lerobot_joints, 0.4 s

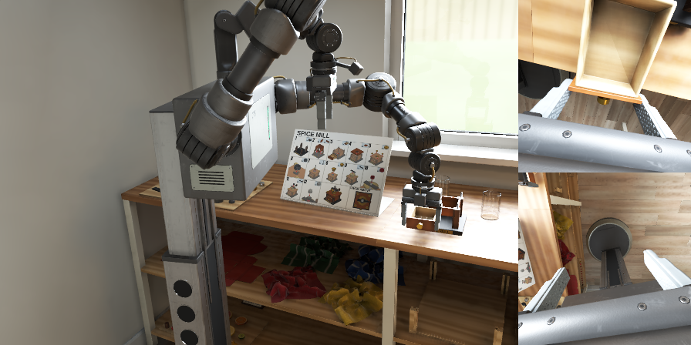R joints 142 7 -89 118 -66 47 -148, 316 -18 468, 0 0 -100, 0 -100 0, 110. L joints 92 19 -121 80 -61 8 49, 578 209 77, -1 0 -100, 98 -21 -1, 89. Torso joints 827. Base. Camera 502 -1245 755, -28 90 -33, 96 27 -6
{"right_j1.pos": 141.8, "right_j2.pos": 7.1, "right_j3.pos": -89.1, "right_j4.pos": 118.4, "right_j5.pos": -65.9, "right_j6.pos": 47.4, "right_j7.pos": -147.7, "right_grip.pos": 100, "left_j1.pos": 92.3, "left_j2.pos": 19.5, "left_j3.pos": -120.6, "left_j4.pos": 80.0, "left_j5.pos": -61.0, "left_j6.pos": 7.6, "left_j7.pos": 49.4, "left_grip.pos": 81, "t1.pos": 826.8, "forward.pos": 0.0, "left.pos": 0.0, "turn_left.pos": 0.0}

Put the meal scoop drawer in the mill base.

{"right_j1.pos": 141.8, "right_j2.pos": 7.0, "right_j3.pos": -89.1, "right_j4.pos": 118.2, "right_j5.pos": -65.9, "right_j6.pos": 47.5, "right_j7.pos": -147.6, "right_grip.pos": 100, "left_j1.pos": 88.1, "left_j2.pos": 13.7, "left_j3.pos": -124.3, "left_j4.pos": 63.2, "left_j5.pos": -57.4, "left_j6.pos": 13.1, "left_j7.pos": 41.7, "left_grip.pos": 72, "t1.pos": 826.6, "forward.pos": 0.0, "left.pos": 0.0, "turn_left.pos": 0.0}
